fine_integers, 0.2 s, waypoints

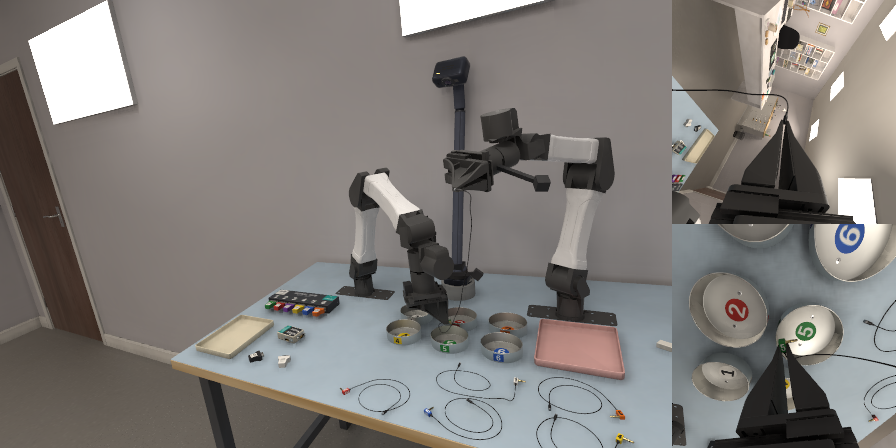R 251 29 849, 1 4 -100, 86 50 2, 7. L 424 126 1221, 85 -51 -14, 17 2 98, 4. Camera 1146 305 1361, -82 -52 -24, -50 86 -14
25129,2872,84922,-15609,-27112,-554,720,42387,12621,122122,14870,9418,6804,383

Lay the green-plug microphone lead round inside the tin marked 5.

25112,2824,84593,-15512,-27168,-540,535,42392,12617,122157,14870,9418,6804,140
